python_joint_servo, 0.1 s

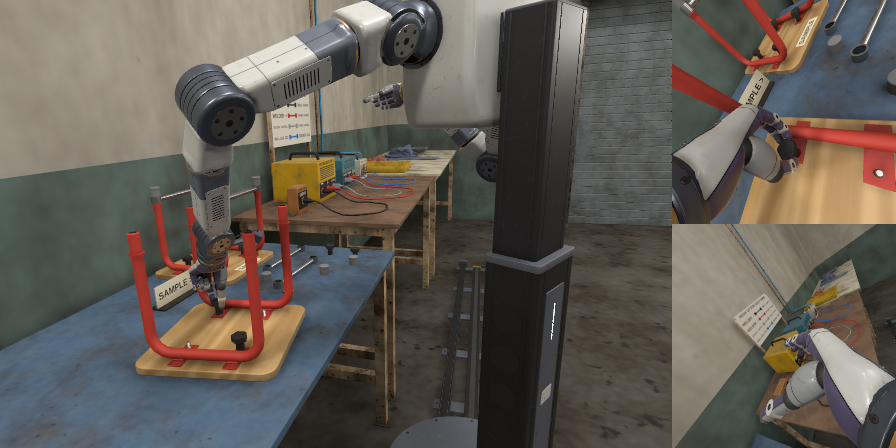R joints 14 23 -10 135 -10 -69 106, 570 -231 1260, 85 46 -25, 49 -86 11, 96, tips 15 -12 123, 21 106 124, 4 106 125, -13 107 122, -28 104 102. L joints 30 68 -83 81 1 -7 79, 434 452 780, 0 0 -100, -99 17 0, 29, tips 17 -24 124, 24 -68 125, 6 -69 125, -10 -41 58, -22 -41 53. Torso joints 851. Base. Camera -479 818 1201, 75 -62 -25, -65 -76 -4
right.servo_j([0.243, 0.404, -0.173, 2.361, -0.168, -1.205, 1.855])
right.gripper.move(0.096)
right.move_thumb(0.015, -0.012, 0.123)
right.move_index(0.021, 0.106, 0.124)
right.move_middle(0.004, 0.106, 0.125)
right.move_ring(-0.013, 0.107, 0.122)
right.move_little(-0.028, 0.104, 0.102)
left.servo_j([0.523, 1.193, -1.449, 1.415, 0.018, -0.120, 1.375])
left.gripper.move(0.029)
left.move_thumb(0.017, -0.024, 0.124)
left.move_index(0.024, -0.068, 0.125)
left.move_middle(0.006, -0.069, 0.125)
left.move_ring(-0.010, -0.041, 0.058)
left.move_little(-0.022, -0.041, 0.053)
torso.move(0.851)
base.move(0.000, 0.000, 0.000)

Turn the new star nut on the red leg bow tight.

right.servo_j([0.240, 0.404, -0.173, 2.361, -0.168, -1.203, 1.856])
left.servo_j([0.431, 1.180, -1.336, 1.482, 0.001, -0.337, 1.539])
left.gripper.move(0.039)
left.move_thumb(0.015, -0.018, 0.124)
left.move_index(0.024, -0.072, 0.125)
left.move_middle(0.006, -0.074, 0.125)
left.move_ring(-0.010, -0.039, 0.060)
left.move_little(-0.022, -0.041, 0.055)
